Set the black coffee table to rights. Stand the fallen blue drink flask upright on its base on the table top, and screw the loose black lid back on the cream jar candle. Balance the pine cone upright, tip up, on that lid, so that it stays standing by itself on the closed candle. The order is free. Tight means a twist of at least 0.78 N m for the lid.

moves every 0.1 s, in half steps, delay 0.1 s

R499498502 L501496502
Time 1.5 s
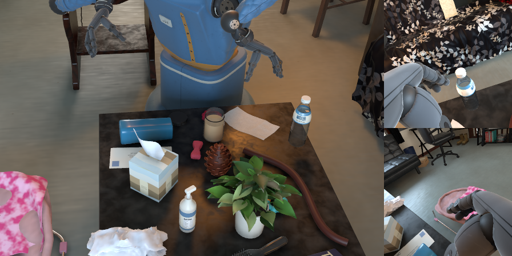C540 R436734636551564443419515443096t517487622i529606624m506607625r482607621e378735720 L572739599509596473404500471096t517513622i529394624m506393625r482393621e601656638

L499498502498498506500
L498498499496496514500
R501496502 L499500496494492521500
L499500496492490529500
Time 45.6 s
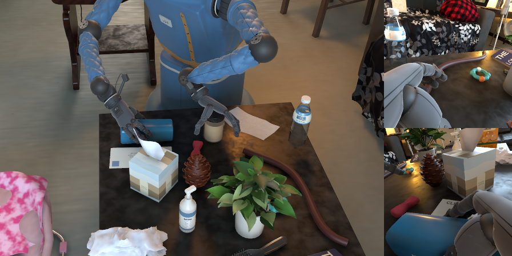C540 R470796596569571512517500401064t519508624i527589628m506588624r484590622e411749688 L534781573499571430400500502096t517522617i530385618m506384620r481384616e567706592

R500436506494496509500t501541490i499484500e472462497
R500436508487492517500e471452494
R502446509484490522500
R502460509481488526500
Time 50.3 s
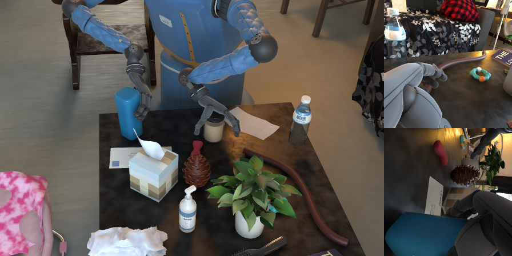C540 R458784604455572448576500435066t516507624i527589627m506589624r484590621e400721685 L534781573499571430400500502096t517522617i530385618m506384620r481384616e567706592

Rt500499500i500502501m500502500r500502500 L502494501
Rt500499500i500502500m500502500r500503500 L505494491500506500500
Rt500495499i501505499m500505500r499506500 L508492479502514499500
R499496502t501486499i501511497m500510500r499510500 L509490467506524500500
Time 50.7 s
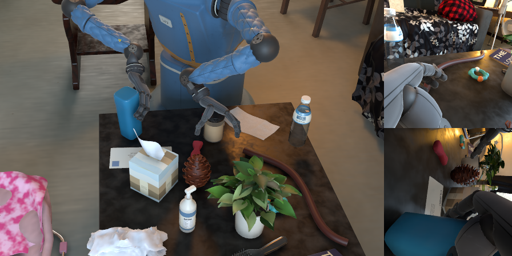C540 R458784604455573448576500435071t516504624i528591627m506592624r483593621e400721685 L534781571497571430400501506096t517522617i530385618m506384620r481384616e569705593

R501496504t501483498i501513496m500514500r499512500 L509490459506530500500e561496519
R510496515t501487498m500511500r499509500e502498499 L506490456506532500500e563510521
R522496527t501495499 L499494458504532499500e556512522
R531492538 L492498462504534499500e546516521
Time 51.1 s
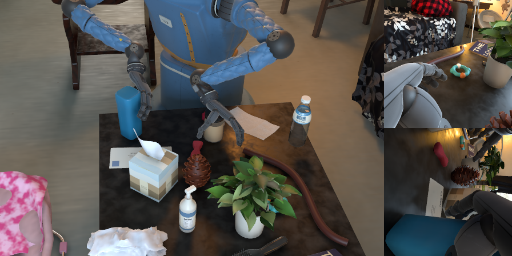C540 R460783606455573448576500435096t517487622i528600625m506606625r482606621e400720685 L535780562482575436404500527096t517522617i530385618m506384620r481384616e581705597

R535492545i501505498 L484502467502534499500e535522518
R539482548t500501500 L476506475500532500500e520516510
R542476551 L469510483499528502500e505518504
R544466553 L469510492498520501500e497518497
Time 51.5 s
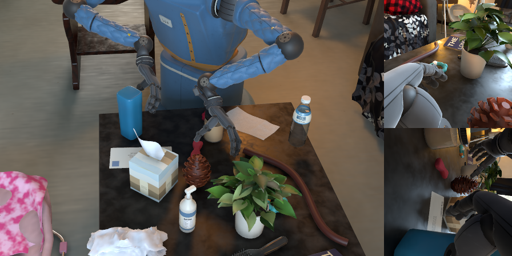C540 R468781616455573448576500435096t517486622i529601625m506607625r482607621e401721684 L530782555468576444413500550096t517522617i530385618m506384620r481384616e590708601

R542462551 L475508499498514501500e493518496
R533470540 L485504502e493512496
R524476527 L495498503500502500500
R510488515 L499496502
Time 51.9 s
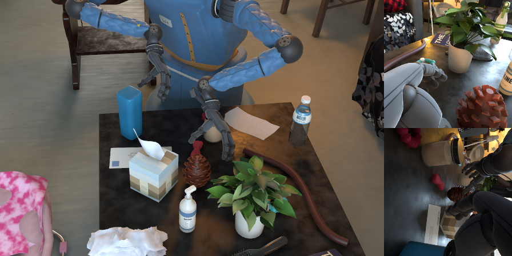C540 R476774625455573448576500435096t517487621i529601625m506607625r482607621e404719681 L526783554462576446418500557096t517522617i530385618m506384620r481384616e590711601

hold
hold
L491510489t500497502m500504502r500503502
L480524474t500495503i500502502m500506503r501505503
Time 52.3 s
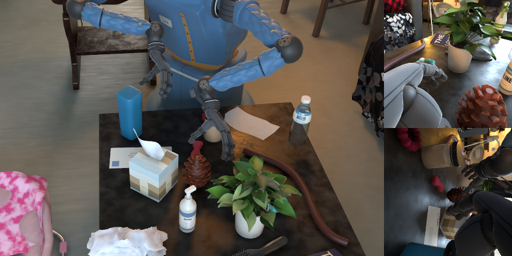C540 R477774626455573448576500435096t517487621i529601625m506607625r482607621e405719681 L525784553462576447418500557096t517521617i530385618m506384620r481385616e588712600

L470534465t500496502r501505503
L469534462t500499500i500503503
L472528465t500502499i499504503
L477518471t500498501
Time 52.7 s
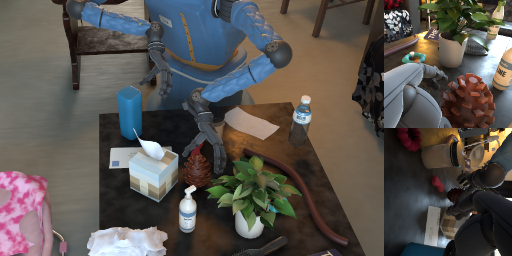C540 R476774626455573448576500435096t517487621i529601625m506607625r482607621e405719680 L519792545462576447418500557096t517518619i530388621m506389623r482389619e579714596

L482512474t500496502i500503501m500502501
L485510479t500498501m500501500
L491504489t500499500
Lm500499500
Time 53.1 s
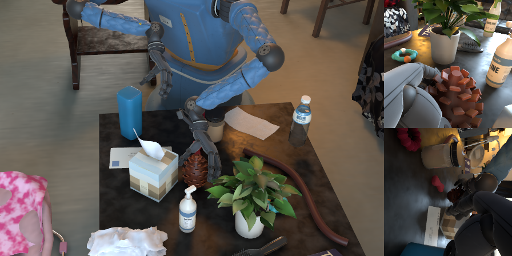C540 R477774626455573448576500435096t517487621i529601625m506607625r482607621e405719680 L516795540462576447418500558096t517516620i529391622m506391623r482390619e574716594

hold
Lt500499501i500503501m500502501r500503501
Lt500497502i500505502m500505501r500505502
Li500504502m500505501
Lt500496502m500504501r500503501
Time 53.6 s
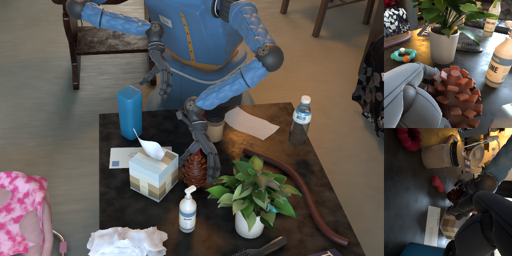C540 R476774626455573448576500435096t517487621i529602625m506607625r482607621e405719680 L515795540462576447418500558096t517515621i529393623m506392624r482392620e574716594

Lt500496502i500502501m500506501r501505500
Li500502501m500506500
Lt500497501r500505500
Lt500496501i499506501m500505500r500505500
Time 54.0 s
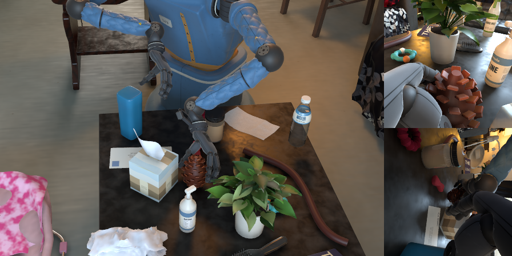C540 R476774626455573448576500435096t517487621i529602625m506607625r482607621e405719680 L515795540462576447418500558096t517510623i529396624m506399625r482398621e574716594

Lt500492500i500505500m500505500r500505500
Lt499494500i500505500m500505500r500505500
Lt499495500i500504500m500505500r500505500
Lt500494500i500505500m500505500r500505500
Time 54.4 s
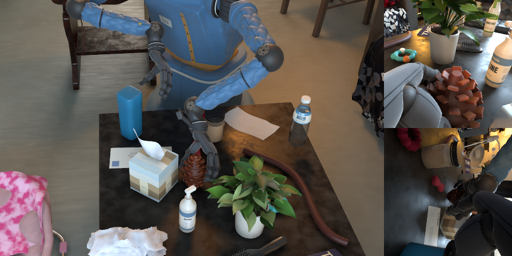C540 R476774626455573448576500435096t517487621i529602625m506607625r482607621e405719680 L515795540462576447418500558082t517502623i528403625m506406624r483405621e574716594

Li500504500m500505500r500505500
Lt500495500i500504500m500505500r500505500
Lt500501500i500504500m500501500r500505500
Lt500501500i500504500r500505500
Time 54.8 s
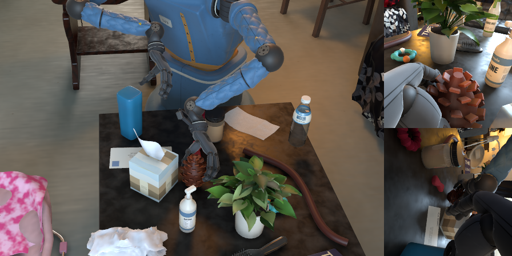C540 R476774626455573448576500435096t517487621i529602625m506607625r482607621e405719680 L515795540462576447418500558073t517498623i528408625m506409625r484411621e574716594

Li500504500r500505500
Li500505500r500505500
Lt500495501i500501500m500501500r500501500
Lt500490501i500502500m500502500r500499500
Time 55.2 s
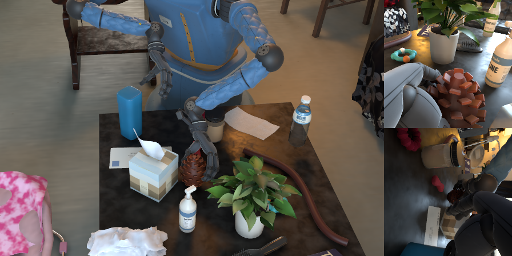C540 R476774626455573448576500435096t517487621i529602625m506607625r482607621e405719680 L515795540462576447418500558073t517500623i527412625m506410625r484417621e574716594

Lt500488501i500503500m500503500r500498500
Lt500490500i500504500
Li500505500
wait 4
R501494502e496508505 L499492502
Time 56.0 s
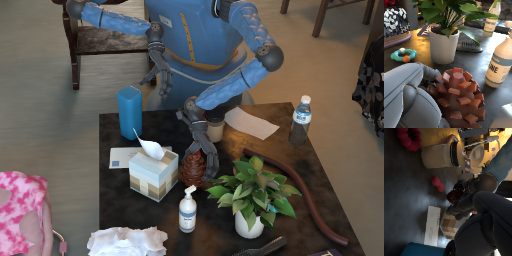C540 R476774626455573448576500435096t517487621i529602625m506607625r482607621e405719680 L515795540462576447418500558070t516497624i527411625m506409625r484416621e574716594

R501484502e496522515 L499480502e503502505
R499470502498500501500e495522526 L499466502498500501500e509500513
R499458502e499512533 L501456502e510490517
R501448502e503500536 L499446502e507480519
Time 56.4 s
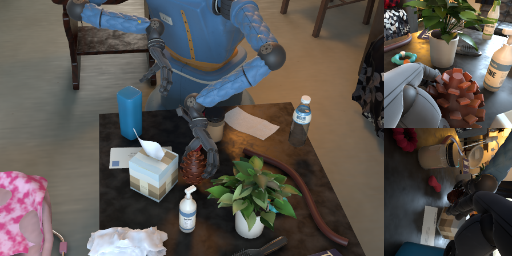C540 R477769626455572447576500435096t517487621i529602625m506607625r482607621e405722683 L515791540462575446418500557070t516497624i527411625m506409625r484416621e576715596

R499442502e505492535 L499440502e507476519
R499446502e504486532 L499444502t502491501e504474516
R499454502e507482529 L501452502e500474515
R499458502e507478527 L499456502e496472514
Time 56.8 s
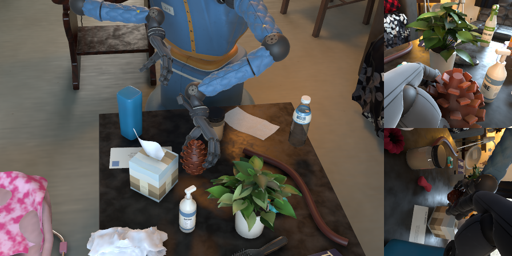C540 R477758626455572447576500435096t517487621i529602625m506607625r482607621e406720690 L515779540462575446418500557070t517497624i527411625m506409625r484416621e579709600

R499458502e507476527 L499456502e496472514
R499456502e508474525 L499456502e496472514
R499460502e508474525 L501458502e494472513
R501458502e510474523 L499456502e494470513
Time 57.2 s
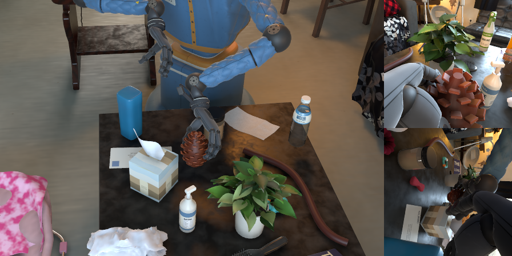C540 R477748626455572447576500435096t517487621i529602625m506607625r482607621e408713697 L515769540462575446418500558070t517497624i527411625m506409625r484416621e579701604

R501456502e510474523 L499456502e494470513
R499456502e510476523 L501458502e494472513
R499460502e510478523 L499460504e494474513
R499462504e510478523 L499460502e494476513
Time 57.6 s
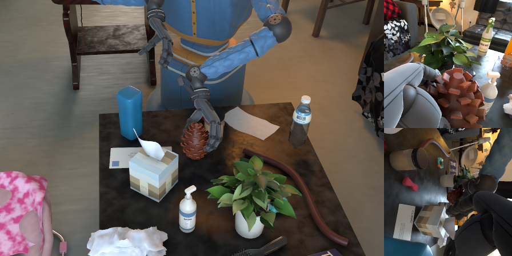C540 R477740626455572447576500435096t517487621i529602625m506607625r482607621e410708701 L516761540462575446418500557070t517497624i527411625m506409625r484416621e579696606

R498462501e512482524 L501460502e494476515
R499466502e516486525 L501466502e492478514
R499476502e516492525 L499478502e488486513
R498490501501500498500e513508520 L499490502501500498500e491500510
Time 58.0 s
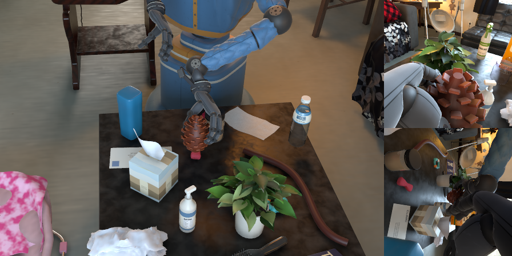C540 R477733626455572447576500435096t517487621i529603625m506607625r482607621e413704706 L515754540462575446418500558070t517497624i527411625m506409625r484416621e579690609

Re508514510 Le495508505
hold
hold
hold
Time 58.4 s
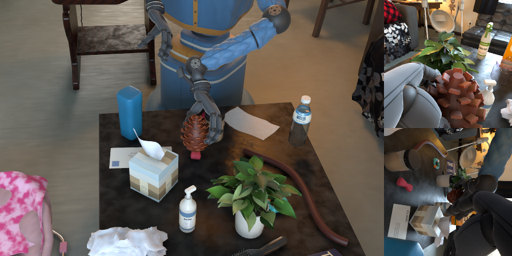C540 R476733626456573448576500435096t517487621i529603625m506607625r482607621e415706708 L515754540462576447418500558070t517497624i527411625m506409625r484416621e578690611

R487494517500502500500 L502490517504496501500
R472494534500504500500 L504488532508490500500
R460492549500508500500 L507482552511484497500
R451492557500510500500 L510480569516478496500
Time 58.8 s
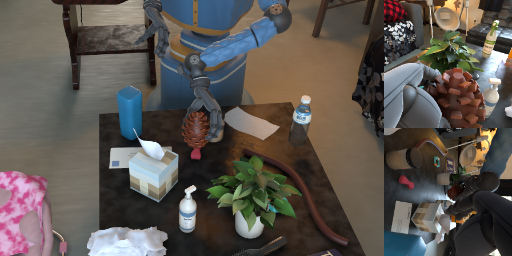C540 R471732632454573449574500433096t517487621i529603625m506607625r482607621e411706713 L516753546467579448414498552070t517497624i527411625m506409625r484416621e579689611

R449492559499510502500 L515484581516474496500
R447492558499508502500 L518488588514472495500
R449490557500508500500e457492551 L518494592510472494500t500492500e488500497
R452492553500510500500e462490548 L520500595505472495500e479488492
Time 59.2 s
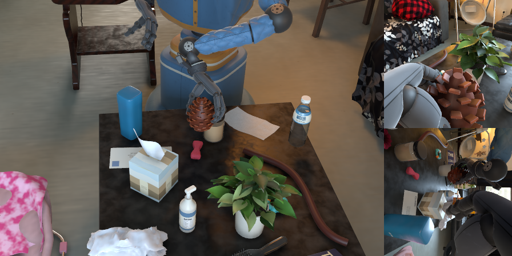C540 R461731644451572452570500429096t517487621i529603625m506607625r482607621e404707722 L520751562478584451407496535070t517497624i527411625m506409625r484416621e579689611

R464494542 L522506593501470496500e474484491
R475494531500504500500 L525510592497470495500e469486492
R487496517 L527518590493472496500e465492492
R496496505 L530522589488472497500e460496493
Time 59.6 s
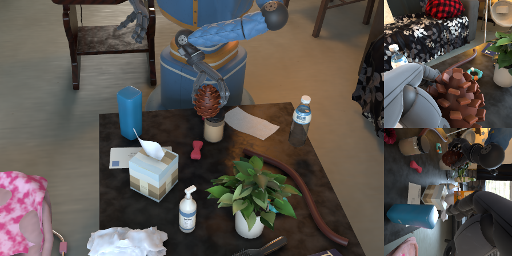C540 R454730652449572454567499426096t517487621i529603624m506607625r482607621e397705731 L526753582491584447401499515070t517497624i527411625m506409625r484416621e575686609

L531526585486474498500e456502494
L528526578484476500500e452504495
L523522560485480500500e457504499
L516514542490486499500e466504501
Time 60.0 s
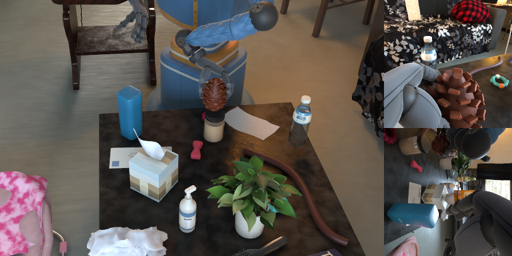C540 R453730652449573454567500426096t517487621i529603624m506607625r482607621e397705732 L532759599502578437400500497070t516497624i527411625m506409625r484416621e567686608

L508506523e479502501
hold
hold
hold
L500508500
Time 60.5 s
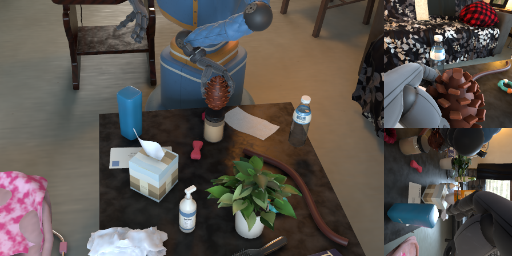C540 R453730652449573454567500426096t517487621i529603624m506607625r482607621e397705732 L534760603505576435400500492070t516497624i527411625m506409625r484416621e563687608

L498520499e483504502
L498520501e477500500
L499514502e482498499
L502512501
